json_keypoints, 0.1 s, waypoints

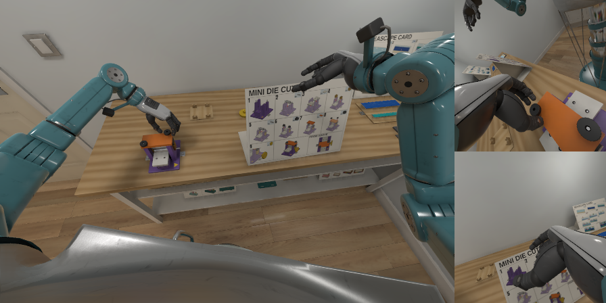R 520 -120 1222, 28 71 -64, 93 -36 0, 44, tips 15 6 124, 15 87 125, 6 44 74. L 490 300 995, 0 0 -100, -6 100 0, 37, tips 15 -21 125, 24 -72 125, 6 -72 125. Base. Camera 109 11 1454, 57 9 -82, 15 -99 0
{"right": {"points": [487.2, -205.1, 1299.4, 490.3, -107.9, 1222.0, 550.2, -131.2, 1221.9], "thumb": [15.1, 6.3, 124.5], "index": [14.8, 87.3, 125.5], "middle": [6.1, 43.8, 74.5]}, "left": {"points": [489.7, 299.9, 1114.7, 488.3, 328.0, 994.6, 491.9, 271.5, 994.7], "thumb": [15.1, -20.7, 124.6], "index": [24.2, -72.2, 125.4], "middle": [6.3, -72.3, 125.5]}, "base": [0.0, 0.0, 0.000]}

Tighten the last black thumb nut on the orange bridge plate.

{"right": {"points": [487.5, -204.6, 1298.9, 490.4, -107.4, 1221.5, 550.7, -130.7, 1221.4], "thumb": [15.2, 5.2, 124.5], "index": [14.8, 87.8, 125.5], "middle": [6.1, 44.0, 74.9]}, "left": {"points": [496.1, 294.3, 1113.5, 490.3, 316.8, 992.3, 494.0, 259.5, 995.1], "thumb": [15.3, -19.8, 123.9], "index": [24.1, -72.3, 125.4], "middle": [6.2, -73.4, 124.8]}, "base": [-0.1, -0.6, 0.000]}
